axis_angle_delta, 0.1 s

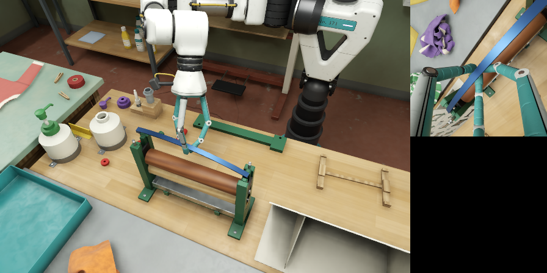R 632 -238 266, 43 12 -89, -88 -14 -45, 3, tips 0 -10 200, 6 4 200, -5 4 200. Base. Camera 1010 39 830, -57 -34 -75, -46 89 -5

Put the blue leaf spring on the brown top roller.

position: 0.2 0.1 -0.3; rotation: 0.24 -0.94 0.26 7.8; gripper: 0.1; thumb: 0.0 0.1 0.0; index: 0.0 -0.1 0.0; middle: 0.1 -0.1 -0.1
base: 0.0 0.0 0.0
